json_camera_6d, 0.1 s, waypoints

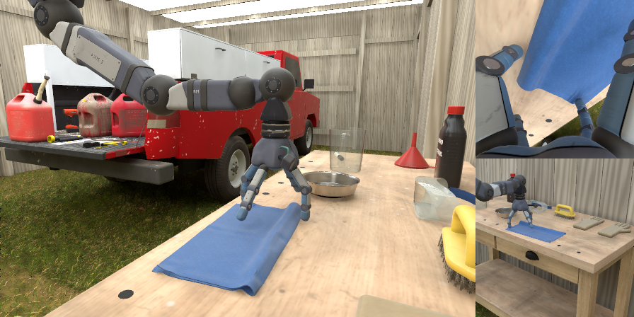R 76 102 667, -1 98 19, -80 -12 59, 127, tips 0 -72 147, 115 0 129, 0 71 146, -115 0 129. Base. Camera 347, 1 -98 -19
{"arm": {"position": [0.076, 0.102, 0.667], "rotation": [-0.606, 0.146, -0.782, -0.795, -0.121, 0.594], "gripper": 0.127, "thumb": [0.000, -0.072, 0.147], "index": [0.115, 0.000, 0.129], "middle": [0.000, 0.071, 0.146], "ring": [-0.115, 0.000, 0.129]}, "base": [0.000, 0.000, 0.000]}

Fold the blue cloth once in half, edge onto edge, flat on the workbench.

{"arm": {"position": [0.076, 0.089, 0.665], "rotation": [-0.606, 0.146, -0.782, -0.795, -0.120, 0.594], "gripper": 0.115, "thumb": [0.000, -0.065, 0.147], "index": [0.115, 0.000, 0.129], "middle": [0.000, 0.063, 0.146], "ring": [-0.115, 0.000, 0.130]}, "base": [0.000, 0.000, 0.000]}
